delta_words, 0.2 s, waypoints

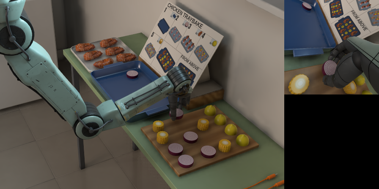R 157 982 1327, 0 100 0, 27 0 96, 48, tips 20 22 148, 30 88 149, 8 91 149, -13 49 73. Base. Camera 1900, 1 56 83, 100 -2 0

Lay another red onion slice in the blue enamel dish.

R left 37 up 9 away 39 cw 1 close 14t501513498i499494499m500493498r500501498 B500500500
